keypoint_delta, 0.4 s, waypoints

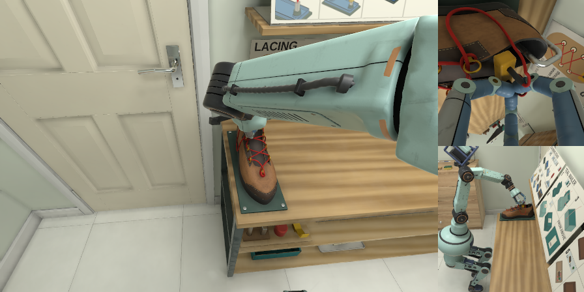R 114 346 439, 38 70 60, 31 -71 64, 0, tips 0 -4 130, 9 5 133, -9 5 134. Base. Head -5 46. Camera 1305, 0 72 70, 100 0 0

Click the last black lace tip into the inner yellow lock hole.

R500499500498504497501497503t500509494i479488481m520489481 B500500500 E499500
